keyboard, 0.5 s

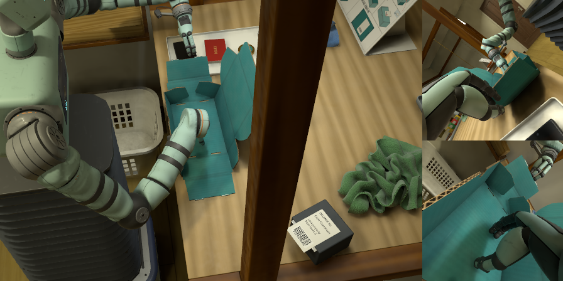R -44 1267 1002, 18 98 3, -5 -2 100, 49, tips 12 8 105, 18 70 106, 3 70 105. L -82 1183 1275, 21 89 -40, -21 44 87, 8, tips 13 -29 105, 18 -50 106, 3 -50 105. Base. Camera 2082, -1 79 61, 100 1 0

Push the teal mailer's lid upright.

R> x16 thumb 1 0 -1 L> d50 f10 k2 q9 j18 x8 thumb 1 -15 -4 index -1 12 -3 middle 0 8 -2
